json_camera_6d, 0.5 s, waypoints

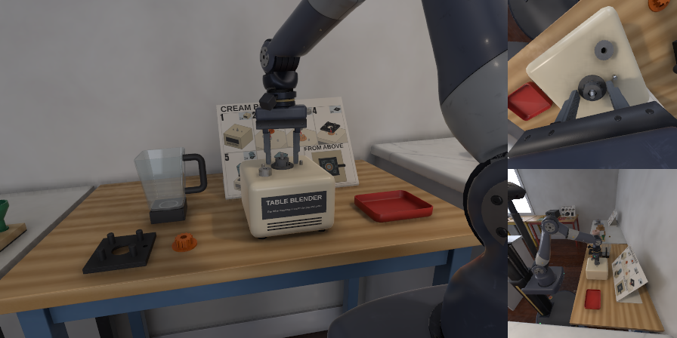R 66 -25 677, 5 96 29, -99 2 12, 52. Camera 335, -5 -95 -29
{"arm": {"position": [0.066, -0.025, 0.677], "rotation": [-0.107, 0.293, -0.950, -0.993, 0.018, 0.117], "gripper": 0.052}}

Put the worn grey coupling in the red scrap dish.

{"arm": {"position": [0.066, -0.025, 0.677], "rotation": [-0.108, 0.294, -0.950, -0.993, 0.017, 0.118], "gripper": 0.014}}
